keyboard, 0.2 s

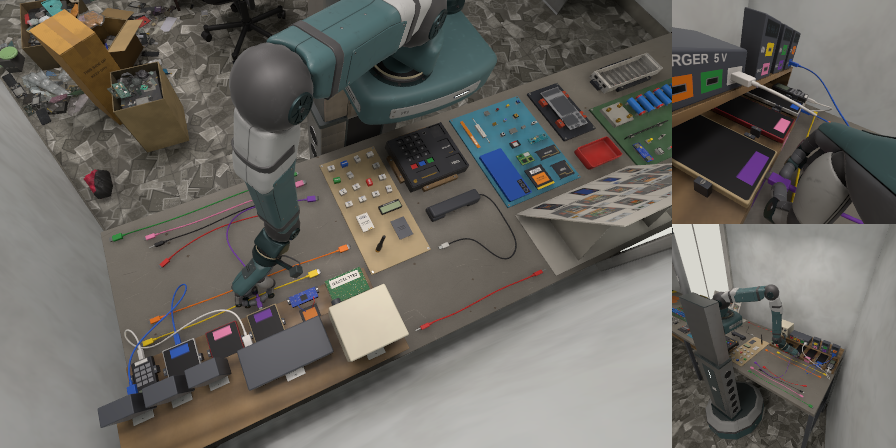R -163 860 138, 14 91 -38, -92 -3 -40, 1, tips 19 34 107, 19 56 108, 7 45 62. Base. Camera 1690, 3 93 38, 100 -3 0

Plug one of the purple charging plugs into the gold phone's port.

> a1 f1 x1
